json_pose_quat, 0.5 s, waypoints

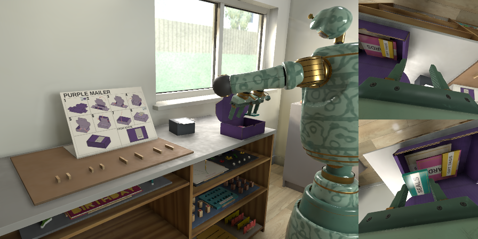R 553 -86 121, 23 1 -97, -7 100 0, 54. L 482 157 146, 34 2 -94, -7 100 0, 61. Base. Camera -396 1175 440, 79 -57 -23, -59 -81 1
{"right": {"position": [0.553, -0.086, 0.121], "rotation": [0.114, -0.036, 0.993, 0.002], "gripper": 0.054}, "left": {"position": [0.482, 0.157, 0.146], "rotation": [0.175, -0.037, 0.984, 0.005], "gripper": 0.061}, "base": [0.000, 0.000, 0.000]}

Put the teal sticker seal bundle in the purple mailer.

{"right": {"position": [0.565, -0.048, 0.102], "rotation": [0.121, -0.037, 0.992, 0.005], "gripper": 0.046}, "left": {"position": [0.465, 0.195, 0.153], "rotation": [0.172, -0.037, 0.984, 0.008]}}
